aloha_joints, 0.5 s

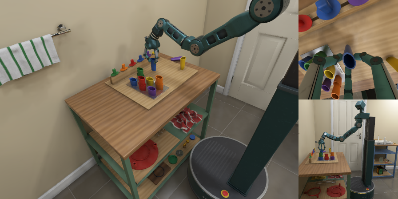R joints 1 44 69 25 -81 142, 650 40 115, 0 0 -100, -77 -64 0, 31, tips 0 -23 152, 22 13 153, -21 12 152. Torso joints 648. Base. Camera -109 806 679, 56 -52 -65, -71 -70 -6
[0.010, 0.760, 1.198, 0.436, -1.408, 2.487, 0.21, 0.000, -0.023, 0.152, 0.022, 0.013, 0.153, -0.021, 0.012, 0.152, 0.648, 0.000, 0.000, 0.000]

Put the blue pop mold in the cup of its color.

[-0.117, 0.866, 1.283, 0.374, -1.548, 2.655, 0.11, 0.000, -0.016, 0.149, 0.010, 0.006, 0.148, -0.011, 0.007, 0.148, 0.648, 0.000, 0.000, 0.000]
